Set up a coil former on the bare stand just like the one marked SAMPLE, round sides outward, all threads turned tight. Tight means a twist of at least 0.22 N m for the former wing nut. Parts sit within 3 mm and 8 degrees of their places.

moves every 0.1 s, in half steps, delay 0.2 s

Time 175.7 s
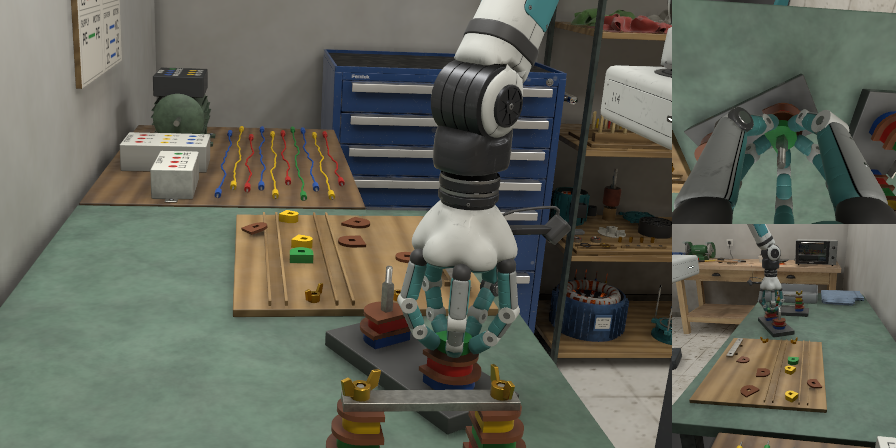C518 R535592448501600502428502431031t500475646i521493646m512518646r485520646l478493647e579446487

Rt500499499m500500499r500500499
Rt500499500i501499500m500501500r500500499l500500499
Rt500497500i503499500m501502500r498502500l498499500
Rt500494500i507497500m505507500r496505500l492497499
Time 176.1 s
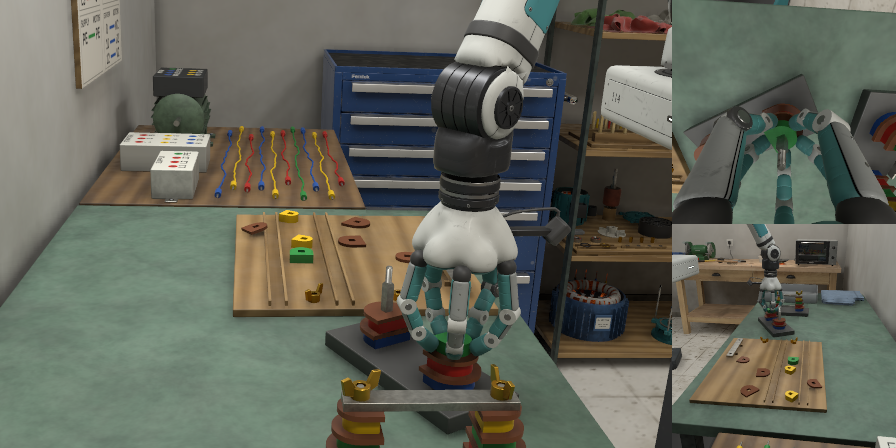C518 R535592448501600502428502431035t500474647i522493646m513519646r484522647l476493648e579446487

Rt500494500i508497500m506507500r495506500
Ri506498500m505505500r497503500l495498499
Rr499500500l498499500
hold
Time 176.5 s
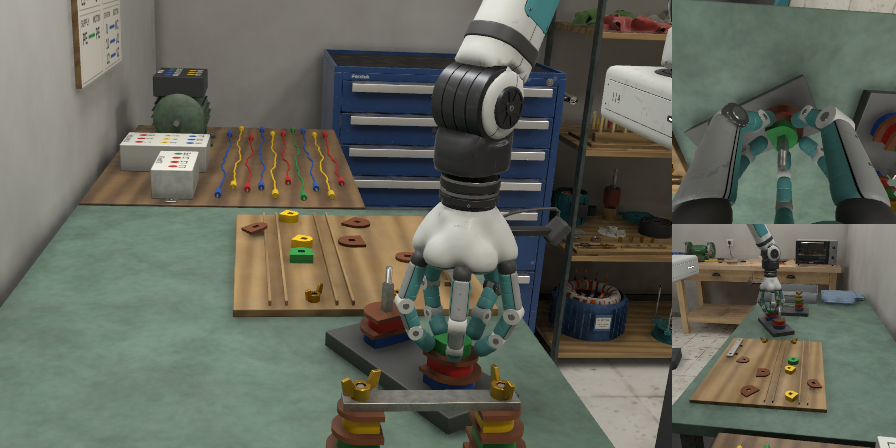C518 R535592448501600502428502431046t500468646i528491646m517525646r481526647l470491647e579446487

hold
hold
R502478501
R502456501
R502442501
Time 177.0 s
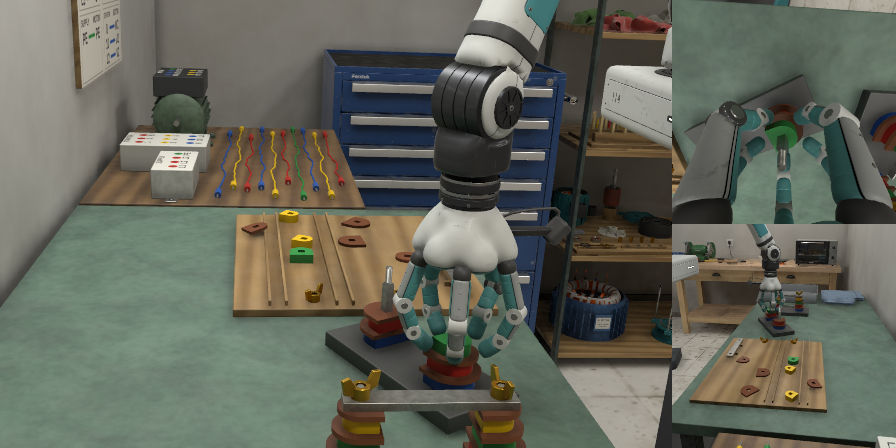C518 R535592448501600502428502431050t500467647i531490646m519527646r480526647l468490647e579446487

R500440502
R500442502
R500452502
R502472501
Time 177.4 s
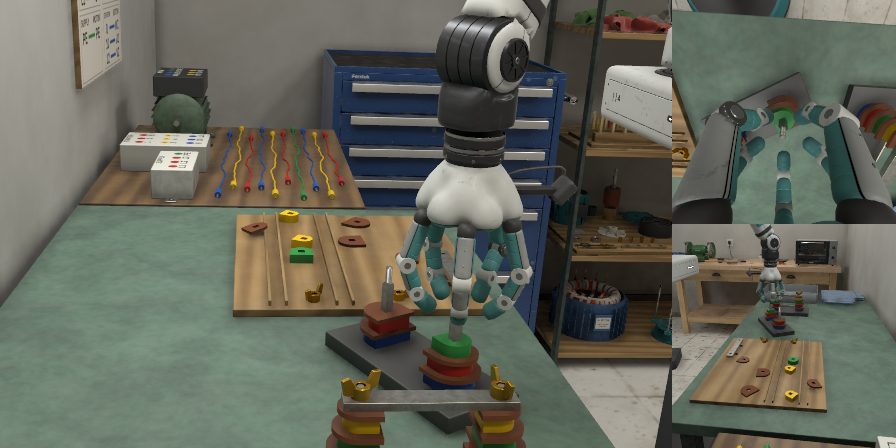C518 R535579448501600502428502431050t500467647i531490646m519527646r480526647l468490647e583439491

R502490501
hold
hold
Rt500497501i505499502m502502502r499503501l496499501
Rt500484505i517495504m510513505r491513505l482494504
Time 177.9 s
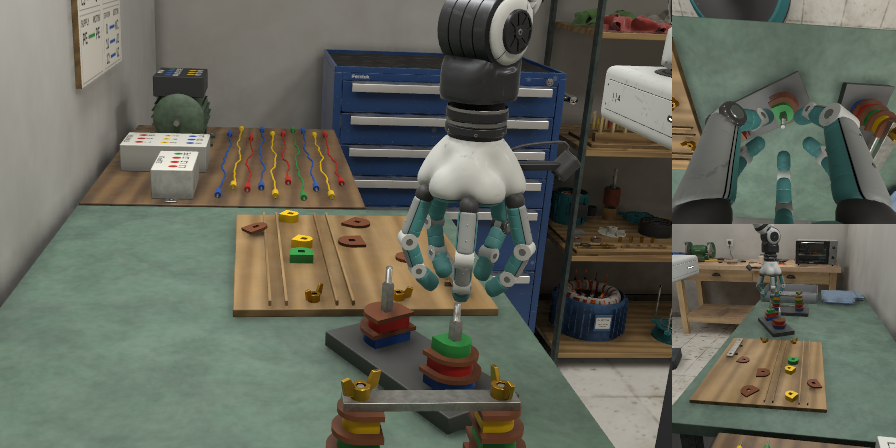C518 R535575448501600502428502431050t500467647i531490646m519527646r480526647l468490647e586436493

Rt500464505i546485503m521529505r480528504l454485502
Rt500455500i564479490m526536500r472539499l437479490
Rt500462495i555482484m524533495r476532495l445482484
Rt500478495i533489484r485521495
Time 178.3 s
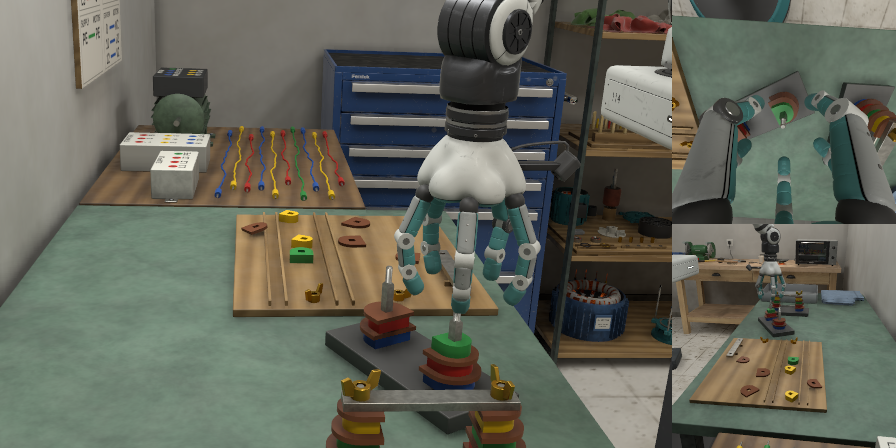C518 R535575448501600502428502431099t500441652i561480652m533546652r467545652l438480652e586436493

Rt500490497l485495490
Rt500496499i511496491l489497491
Ri508497493
Ri506498495
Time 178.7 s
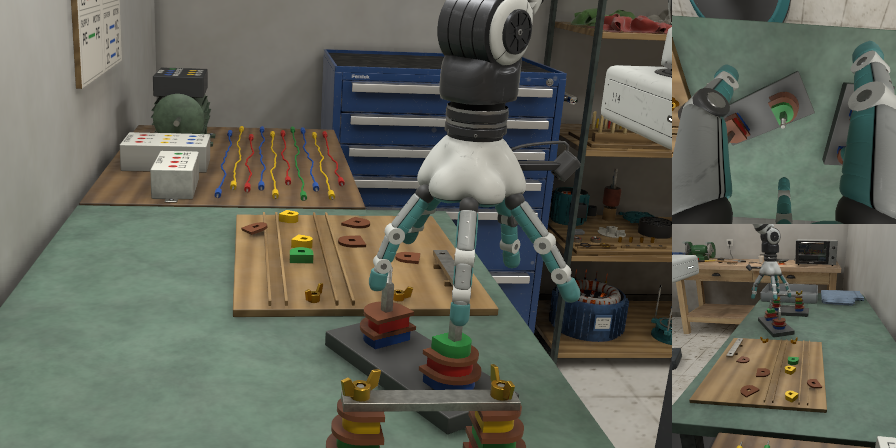C518 R535575448501600502428502431158t500411647i605466635m552572647r448572647l394466635e586436493

R499490506500502500500t500507500m498497500r502497500l498499498
R495476515500508500500t500510500m496494500r504494500
R484464539500518500500t500512500m494492500r505492500
R473460568500530500500t500509500m494492500r506492500
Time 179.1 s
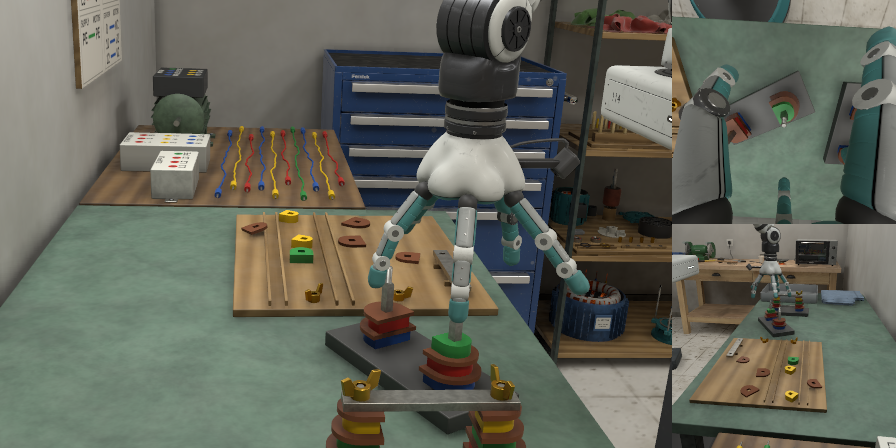C518 R535573449501600502427502432158t500414647i613463629m551570647r449571647l387464629e586436493

R462464593500544500500t500507500m494492500r506492500
R455474607500554500500t500505500m494491500r506492500
R453484609500560500500t500505500m493491500r506491500
R455490607500564502500t500505500m493491500r506491500
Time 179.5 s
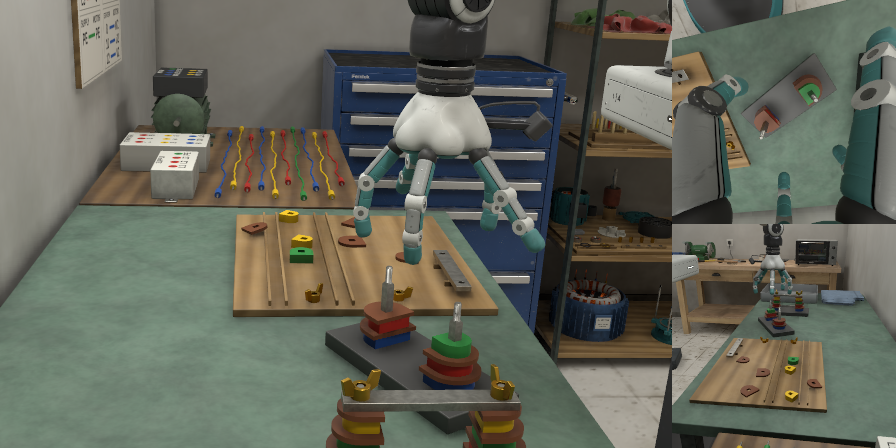C518 R528566465502600501411502454133t500426647i613463629m544560647r456560647l387463629e587431502

R458494602500564502500t500506500m493491500r506491500
R459496598500564502500t500507500m493491500r507491500
R461498595502564501500t500508500m493490500r507491500
R461498595502564501500t500508500m493490500r507491500
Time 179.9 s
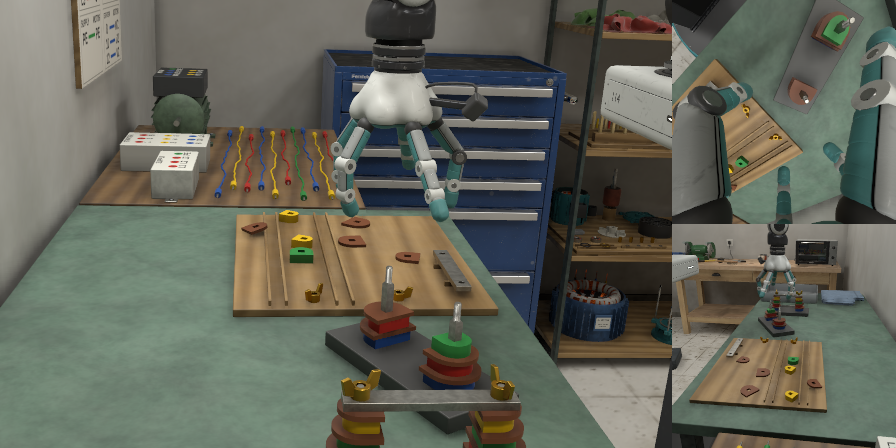C518 R518564488502600500400502501110t500433647i613463629m535549647r464550647l387463629e585429513

R460498593500564502500t500508500m493490500r507491500
R462500593500564502500t500508500m493491500r507491500
R462506593502564501500t500509500m493491500r507490500
R461514595502564500500t500510500m493491500r507490500
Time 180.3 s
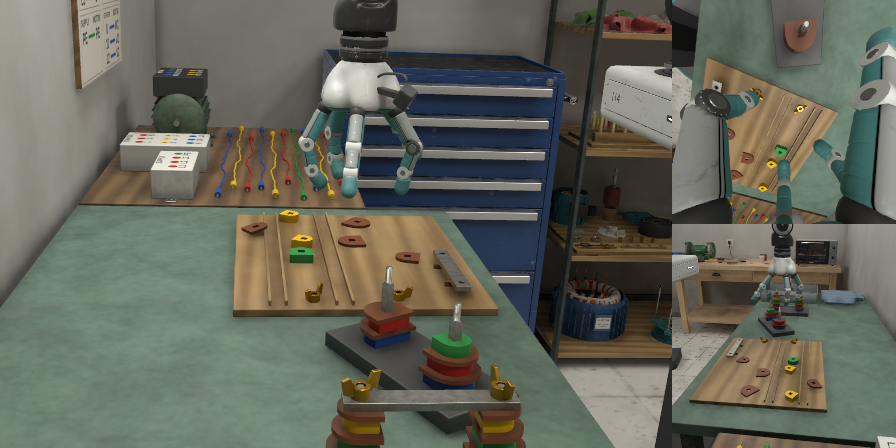C518 R508564508501600499413501548085t500443647i613463629m527537647r472539647l387463629e581430521

R459526596500564500500t500510500m493490500r507490500
R459540598500564502500t500511500m497495500r504495500
R462556593502562501500t500511500m497495500r504495500
R466570584502558501500t500511500r503496500
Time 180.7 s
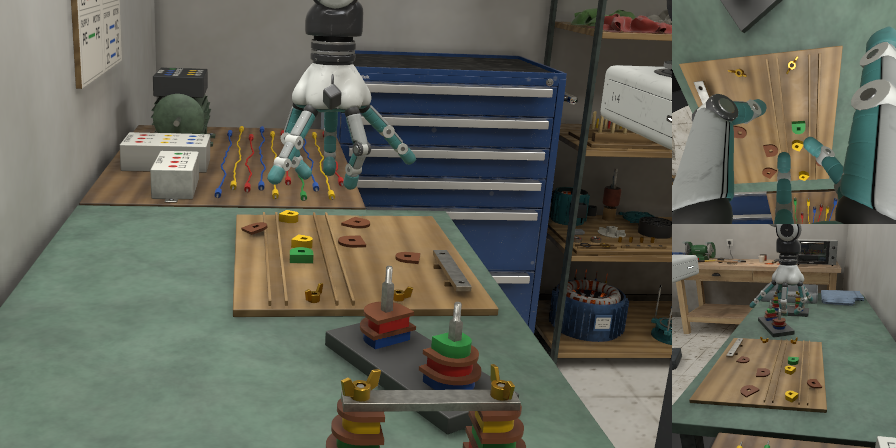C518 R499569529501600499446501584058t500455647i613463629m519527647r480528647l387463629e574435529

R472578566502548501500t500506500
R484578545502538501500t500506499r501498499
R493564522502524501500t500503499m499498499r501498499
R497540507500512502500t500506498i498501502m497496498r503496498l503501503
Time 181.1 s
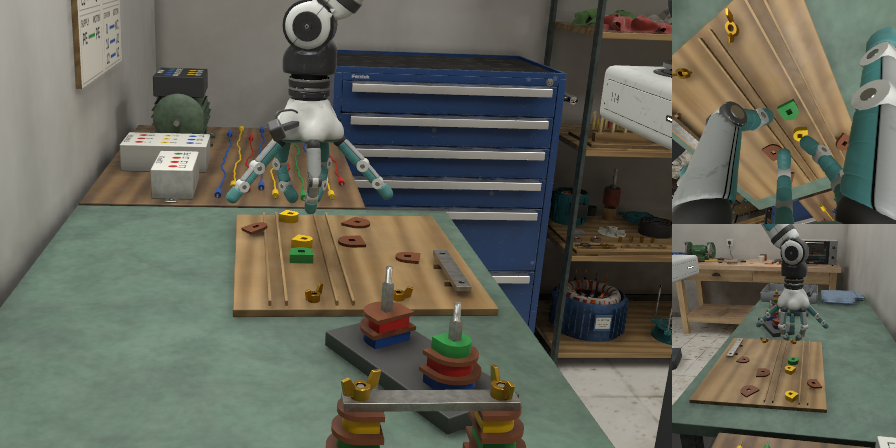C518 R492585545501600500484500599045t500467647i613463629m517523647r483524647l387463629e562446537

R500518502500506502500t500503500i500500499m500500499r500501500l501500500
Rt500502500i500501500m499499500r501499500l501500500
Rt500500501i501500499m501502501r498502501l498499499
R502498500
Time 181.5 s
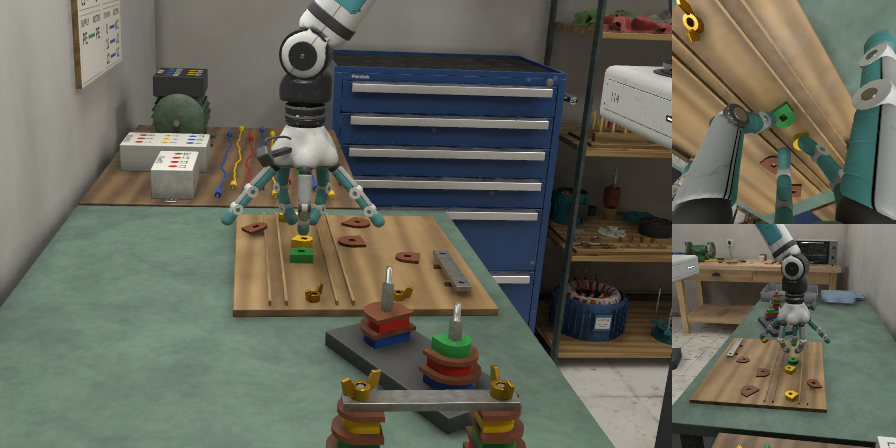C518 R491593547501600500494500600038t500472646i611464630m516521646r485522646l389464631e557453539

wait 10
R502498500
hold
hold
hold
R500514500
R498528499499500502500
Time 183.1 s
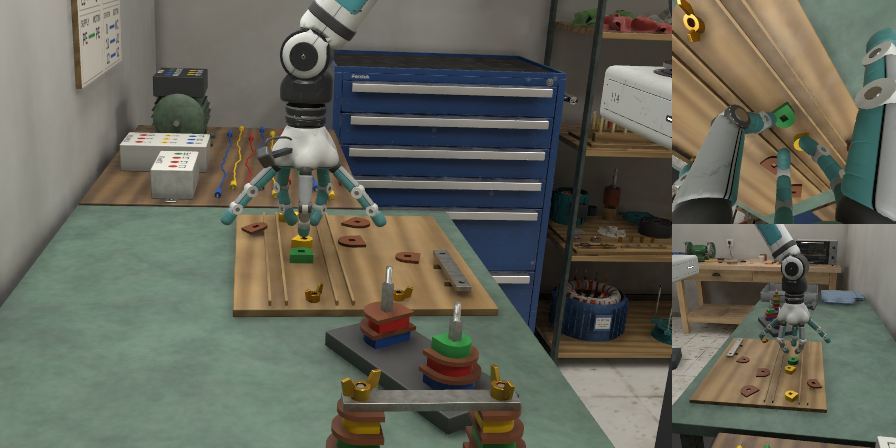C518 R491593547500600500494500600040t500472647i613464629m516523646r483523647l387463629e557453539

R500536500
R502534501
R502528501
R502522500
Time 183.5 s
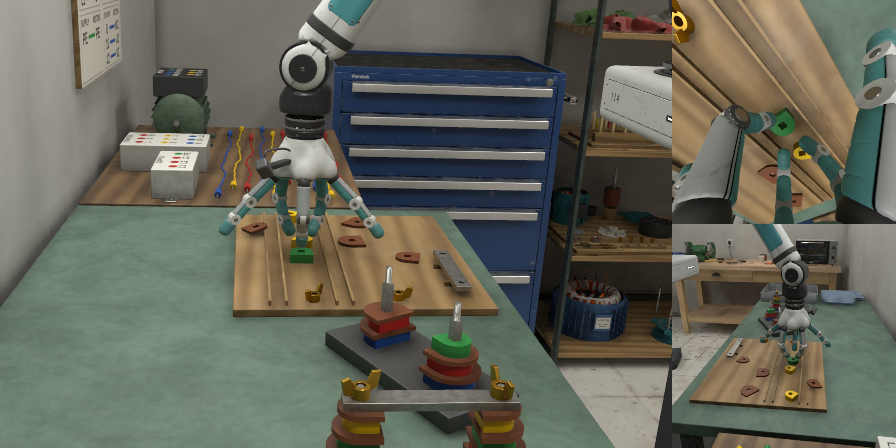C518 R491598547500600500494500600040t500472647i612464629m516523646r483523647l387463629e555456540

R502516500
R502510501
R500502502
hold
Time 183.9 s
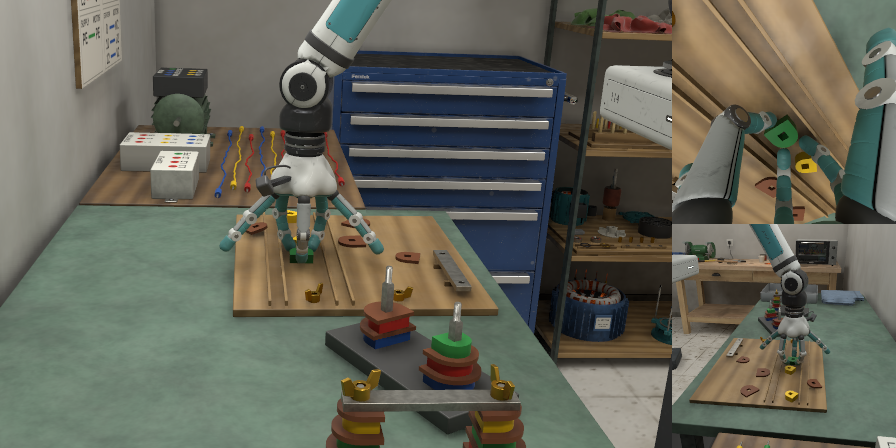C518 R491604547500600500494500600040t500472647i612464629m516523646r483523647l387463629e553460540

Rt500502500m499499500r501498500
Rt500505500m497496500r503496500
Rt500505500
Rt500505500m497496500r503496500
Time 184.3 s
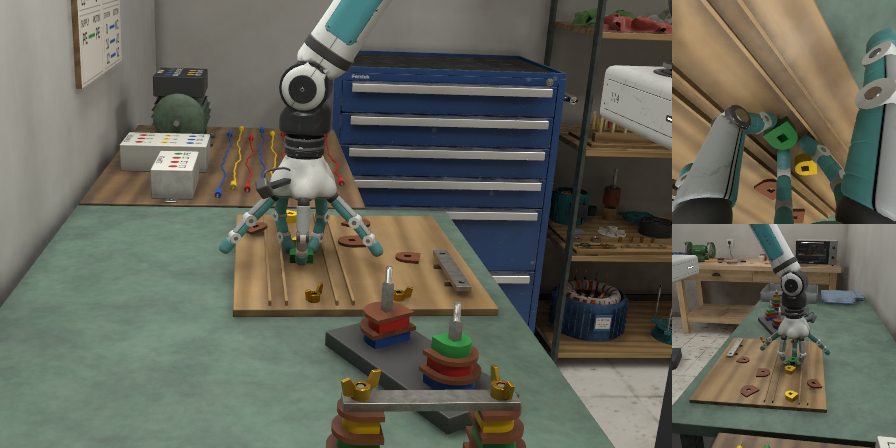C518 R491604547499600500494500600039t500473647i612464629m516522646r483522647l387463629e552460540

Rt500505500m497496500r503496500
Rt500502499m499498499r502498499
Rt500506496i497501503m497496497r504495496l502501503
Rt500510494i494502505m495493495r506492495l505502504
Rt500511494m494492495r506492495l506502505
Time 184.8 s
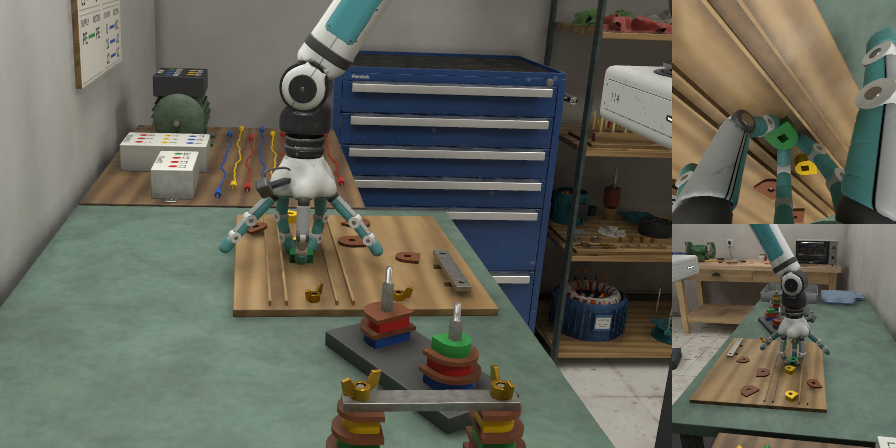C518 R491604547499600500494500600031t500477648i612464629m514519647r486520648l387463629e552460540

Ri494502505m495493496l506502505
Ri494502505l506502505
R502492500i494502505l506502505
R502486500i494502504l506502504
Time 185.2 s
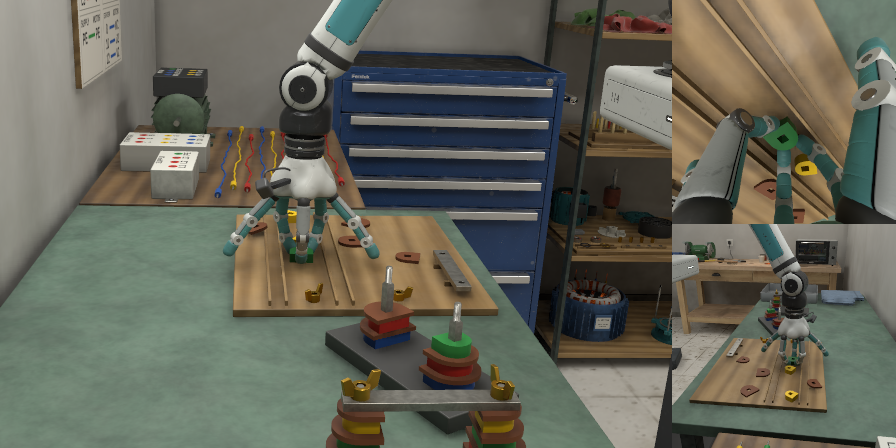C518 R491604547499600500494500600029t500478646i607466634m513518646r486519646l393465634e552460540

R502480501i493502504l506502504
R502476501i493502504l506502504
R502472501i493502504l507502504
R502468500i493502503l507502504
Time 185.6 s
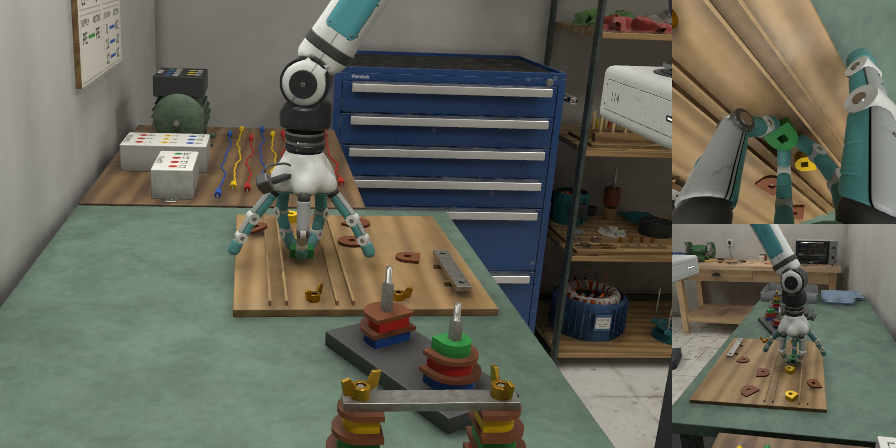C518 R491602547499600500494500600029t500478646i599468640m513518646r486519646l400468639e553459540

R502468500
R502474501i497501502l505502502
R500484502
hold
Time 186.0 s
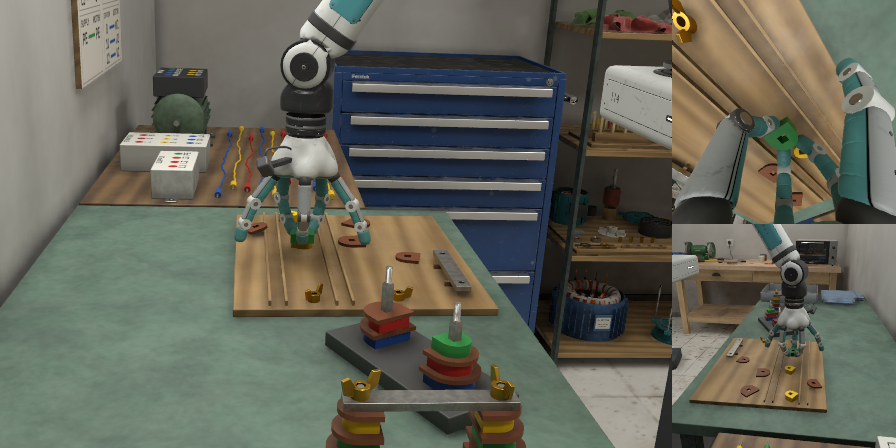C518 R491596547499600500494500600029t500478646i590471644m513518646r486519646l408470644e556454539

hold
hold
R504480499
R505460495500496500500
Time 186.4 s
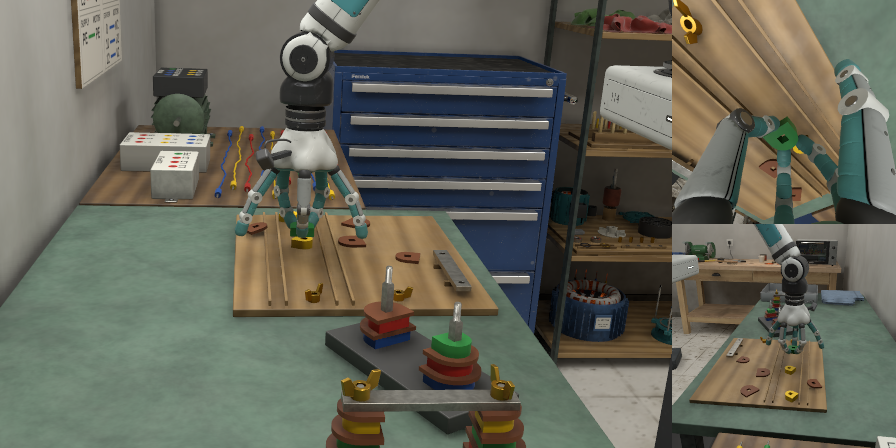C518 R491594547499600500494500600029t500478646i590471645m513518646r486519646l411471645e557453539

R508434480500492500500
R516418461500488500500
R525414439500484500500
R533422422500482500500
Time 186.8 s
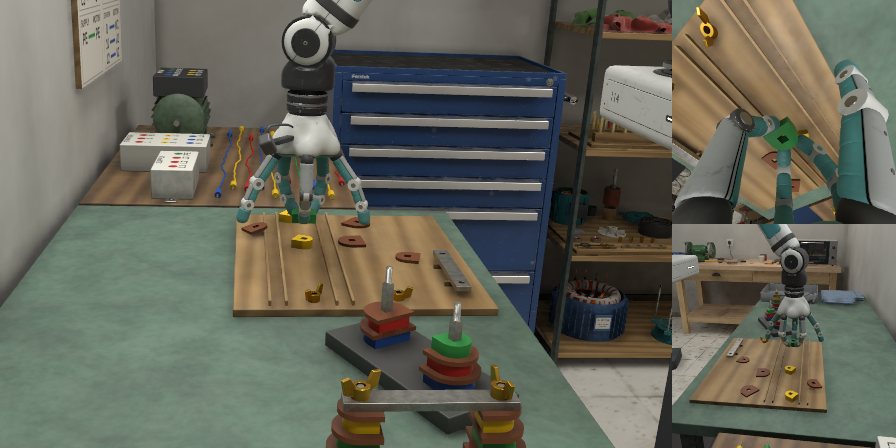C518 R491586545499600500491500600029t500478646i590471645m513518646r486519646l411471645e561448538

R537436409500478500500
R541450400500476500500
R541466394500476500500
R543480392500478500500
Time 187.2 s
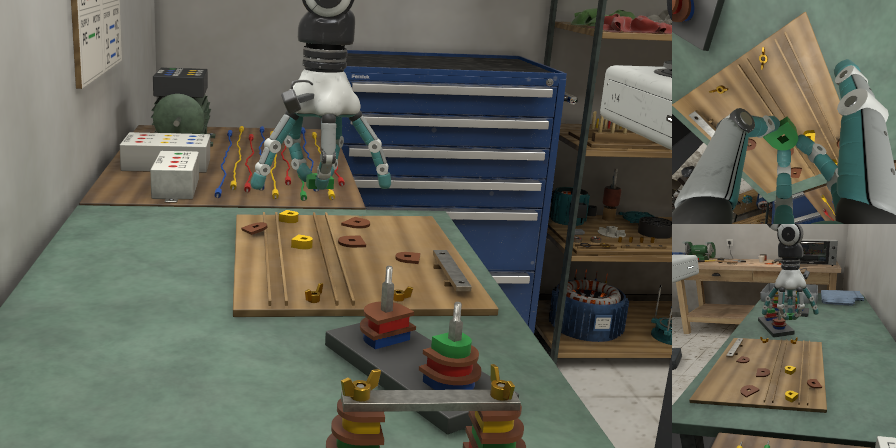C518 R498569528499600500477499597029t500478646i590471645m513518646r486519646l411471645e572436530

R544490389498478500500
R545496391498478500500
R543498392498480500500
R542500396500482498500
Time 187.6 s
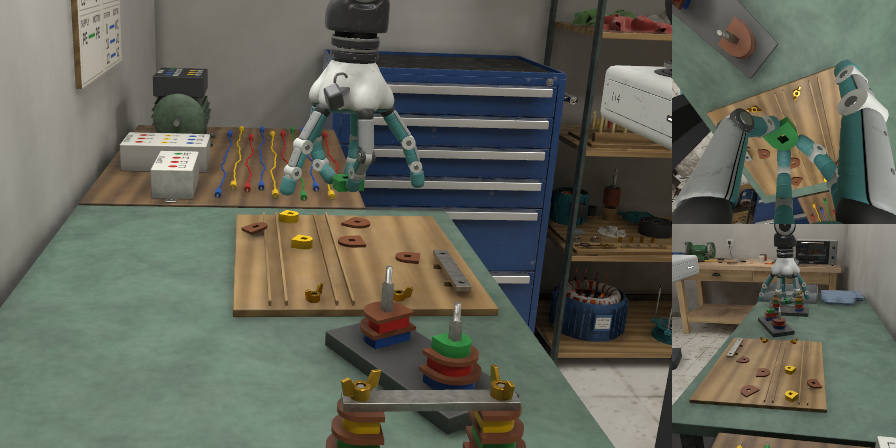C518 R507564504498600501460499592029t500478646i590471645m513518646r486519646l411471645e580431520

R537500409500486498500
R530500427498490500500
R522498454498494500500
R513498476
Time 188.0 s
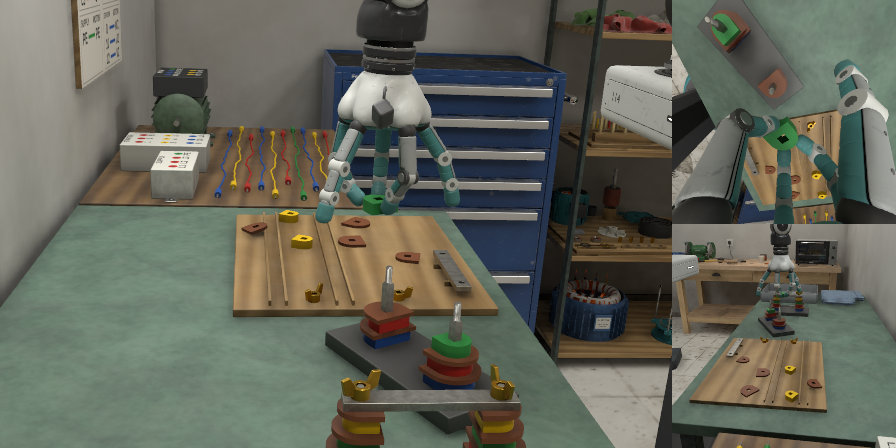C518 R515564481498600501448498585029t500478646i590471645m513518646r486519646l411471645e583431511

R504498491498498500500
R502500500
hold
hold
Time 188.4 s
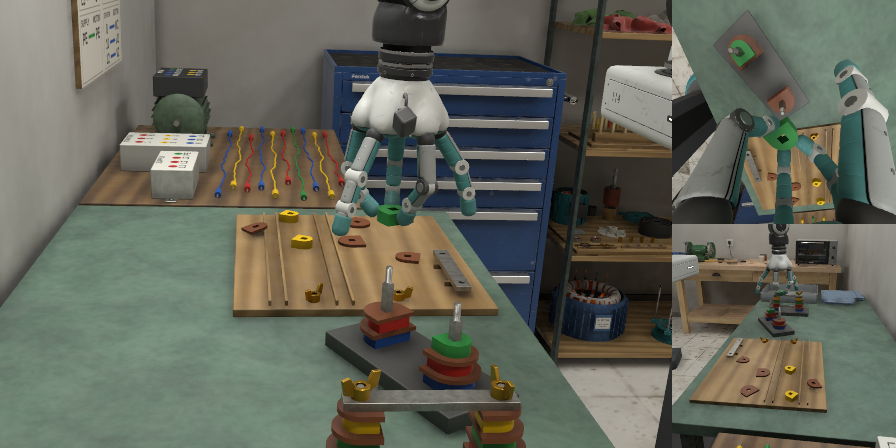C518 R518565474498600500445498584029t500478646i590471645m513518646r486519646l411471645e585431508

hold
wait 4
R503516503t500510496i500500499m494493496r505491496
R503534503500500498500
R500542502
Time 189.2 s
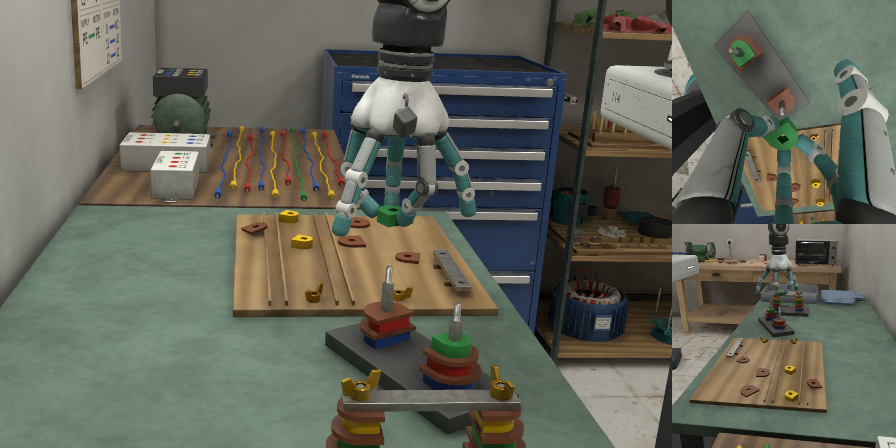C518 R518565474498600500445499584029t500478646i590471645m513518646r486519646l411471645e585431508

R500542502
R502536501500502502500
R502528501
R502524501500500500500
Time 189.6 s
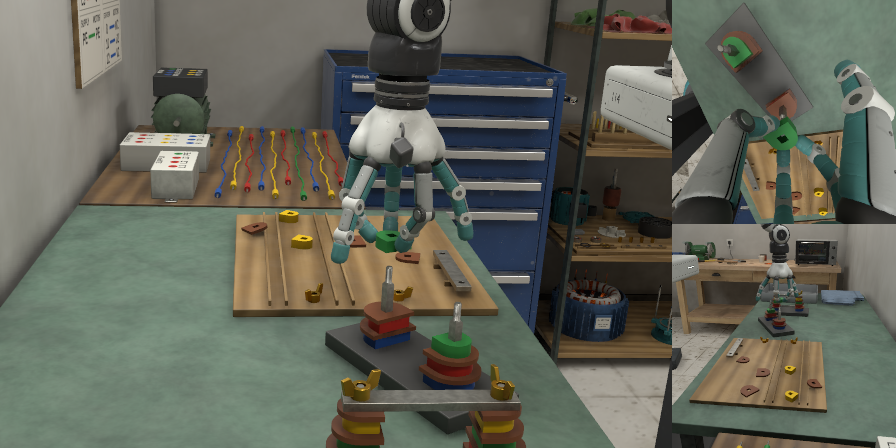C518 R518574474499600500445499584029t500478647i589471645m513518646r486519647l411471645e580435505

R502522501
R500520502
R500520502
R502520501
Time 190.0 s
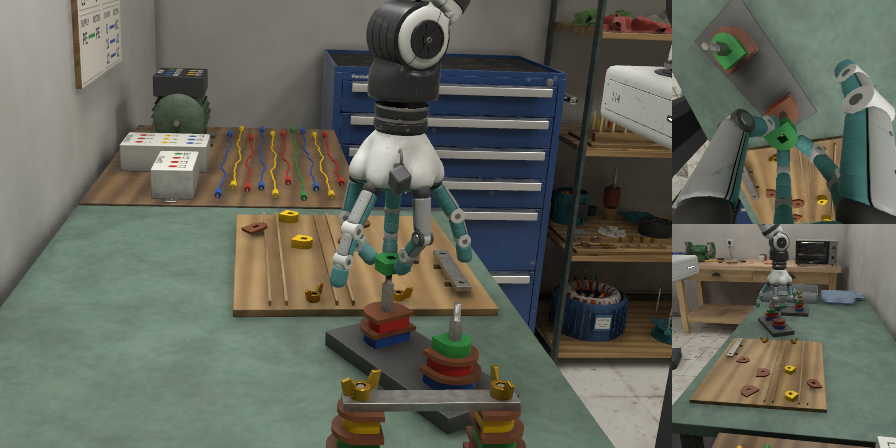C518 R518580474499600500446499584029t500478647i589471645m513519646r486519647l411471645e576438504

R503524503
R500534502
R502542501
R502532501t500510495m496493496r507492495
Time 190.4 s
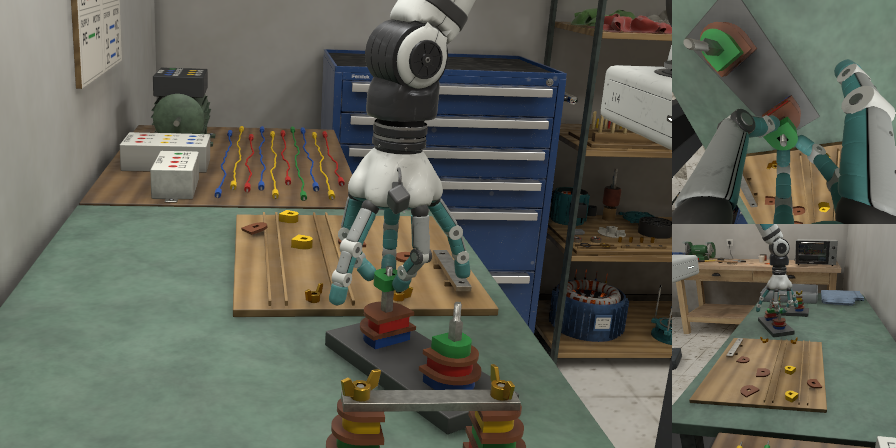C518 R518585474499600500446499584029t500478647i589471645m513519646r486519647l411471645e574441502

R503516503t500508496m497495497r505494496
Rt500503499m499498499r502498499
Rt500499500m499500500r499500500
Rm500501500r499500500
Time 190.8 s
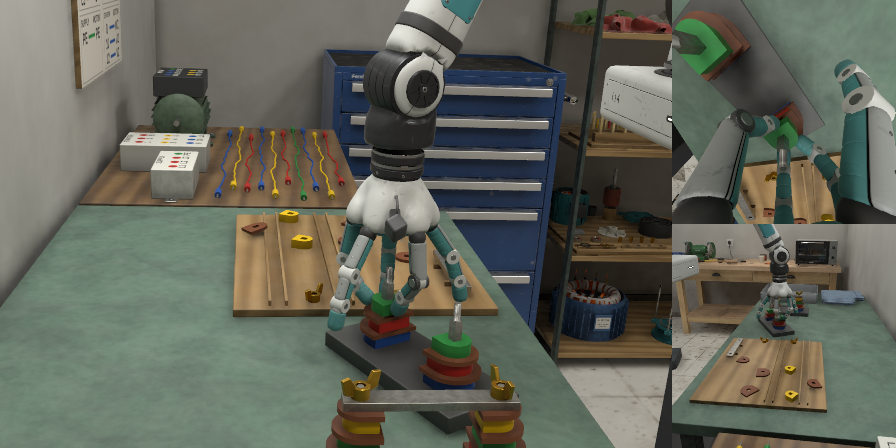C518 R518592474499600500446499584030t500478647i589471645m513518646r486519646l411471645e570445500

Rt500499500r499500500
Rm500501500r499501500
Rt500497500i502499499m501503500r498503500l498499499
Rt500493499i509497496m504505500r496505500l491497495
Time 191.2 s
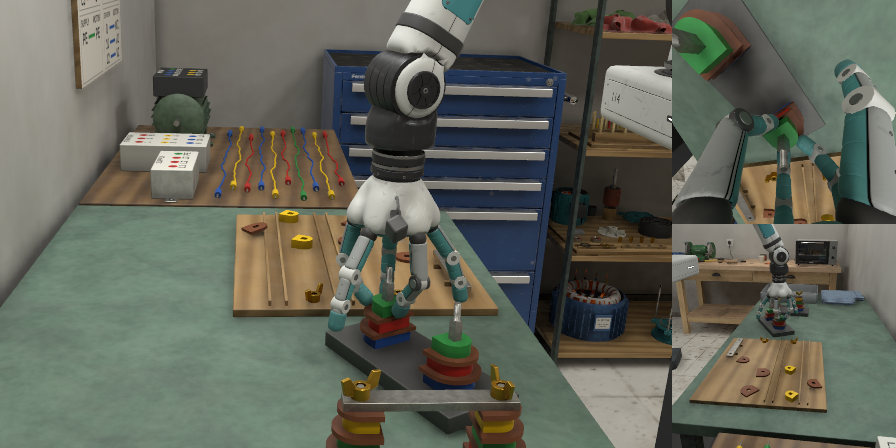C518 R518592474498600500446499584033t500476647i589471645m514520646r485520647l411471645e570445500

Ri513496493r497504500l487496493
Rt500497500i513496492l483495490
Ri512496491r500501500l488496492
Ri511496492l490497492
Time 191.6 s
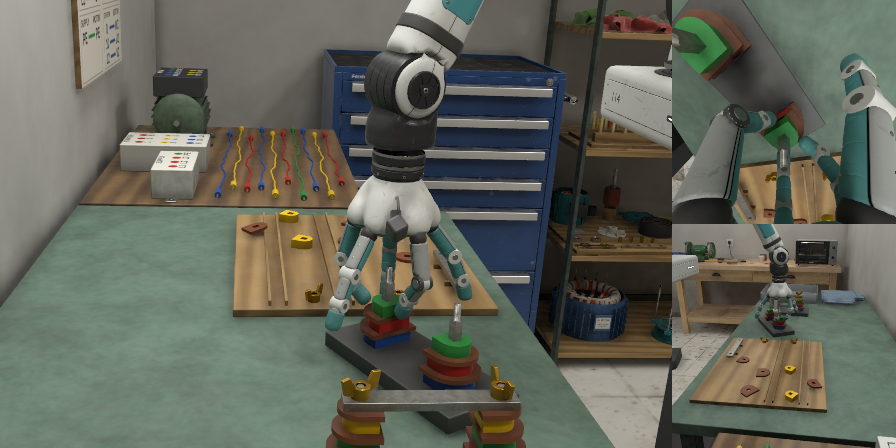C518 R518592474499600500446499584043t500470646i597468641m517524646r482524647l404469641e570445500

hold
Ri504499496l495498496
hold
R500494502i503499497
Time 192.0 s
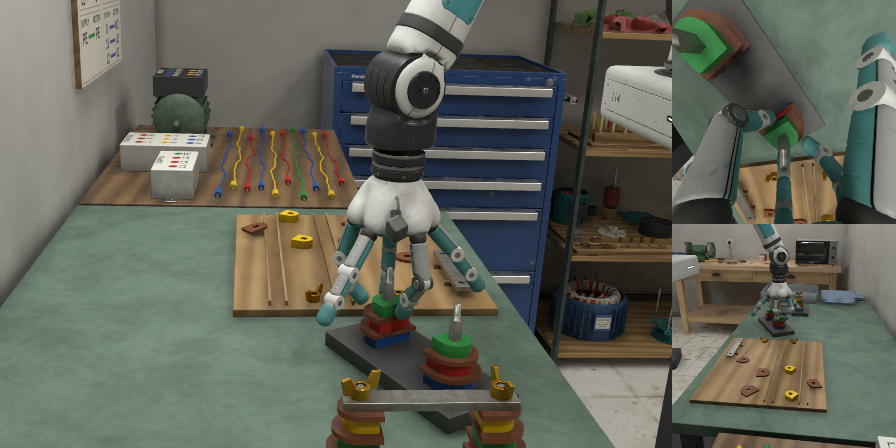C518 R518592474498600500446499584045t500470647i611464631m518525646r482525647l390465632e570445500

R500478502i502499498
R502458501
R502444501i504499497
R502438501
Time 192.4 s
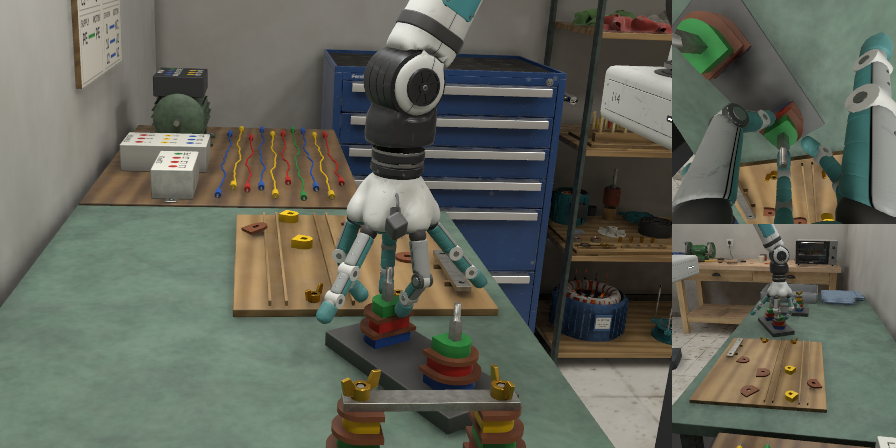C518 R518591474498600500446499584045t500470647i610464632m518525646r482525647l388464630e571444501

R502440501i502499498
R500450502
R500472502
hold
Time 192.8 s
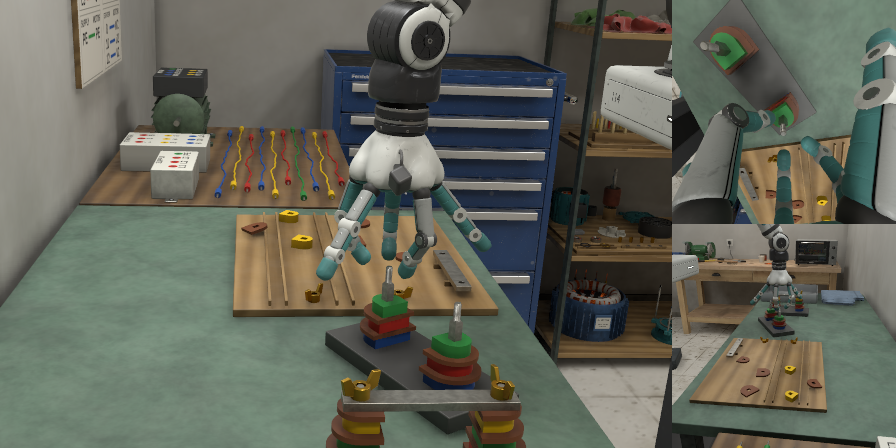C518 R518578474498600500446499584045t500470647i613463629m518525646r482525647l389464631e578437504

hold
hold
hold
Rt500497501i499501501m502502501r498502501l499500499
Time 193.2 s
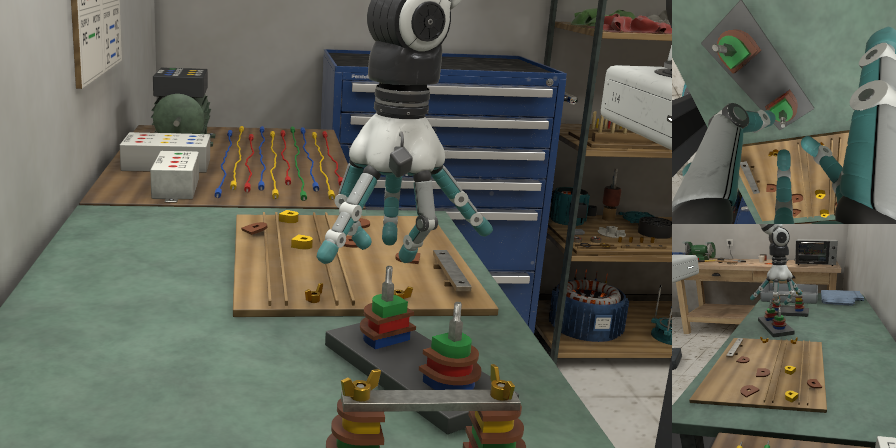C518 R518575474498600500446499584045t500470647i613463629m518525646r482525647l389464631e579435505

Rt500483505i493503506m510514505r490514504l506502505
Rt500462505i483506512m522531505r478531505l515505511
Rt500452500i478507514m529540500r471541500l521507513
Rt500460495i480506511m525534495r475534495l518506509
Rr485520494
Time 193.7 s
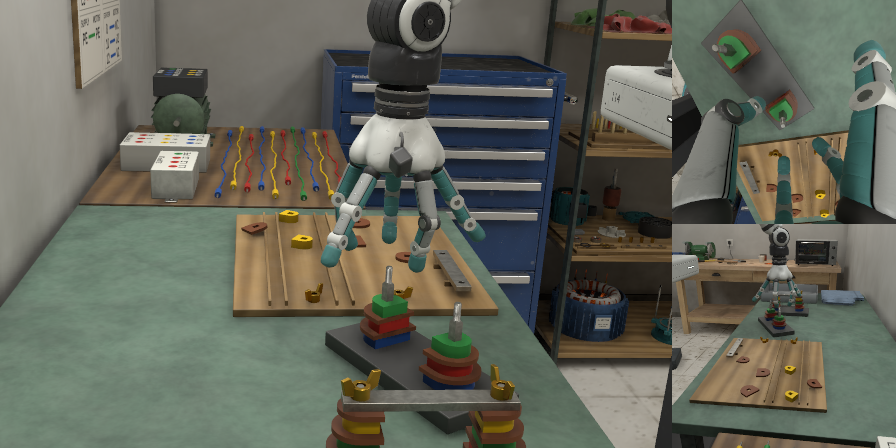C518 R518575474498600500446499584097t500442653i601467638m533545652r467545652l401468640e579435505

Rt500490497
hold
hold
hold
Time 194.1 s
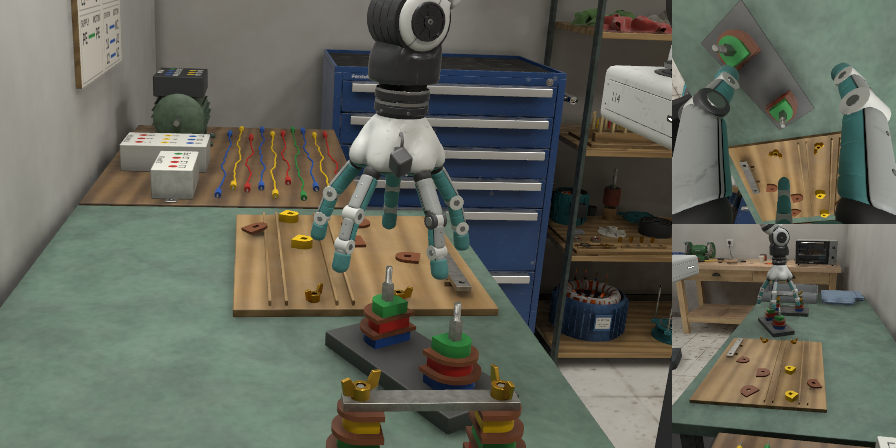C518 R518575474498600500446499584158t500411647i586472646m552572647r448572647l415473647e579435505

R503482512500498500500t500507500i496501500m498497500r502497500l503501500
R502468526500494500500t500510500i493502500m496494500r504494500l507502500
R499462558500490500500t500511500i491503500m494492500r506492500l509503500
R500462588500484500500t500509500i491503500m494492500r506492500l510503500
